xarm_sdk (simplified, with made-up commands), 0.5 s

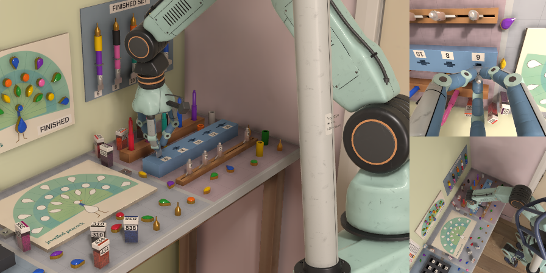R 478 153 73, 6 -13 -99, 23 97 -11, 7, tips 0 -10 146, 10 6 147, -10 6 146. Camera -739 886 733, 74 -53 -41, -57 -82 2
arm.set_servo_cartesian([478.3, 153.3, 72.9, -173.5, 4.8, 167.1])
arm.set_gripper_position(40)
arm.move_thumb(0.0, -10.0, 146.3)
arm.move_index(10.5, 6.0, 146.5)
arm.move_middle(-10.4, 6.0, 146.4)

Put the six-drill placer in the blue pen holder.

arm.set_servo_cartesian([479.3, 150.5, 64.5, -179.5, 1.8, 166.7])
arm.set_gripper_position(0)
arm.move_thumb(0.0, -0.8, 141.8)
arm.move_index(-2.0, -0.7, 139.1)
arm.move_middle(2.0, -0.7, 139.1)
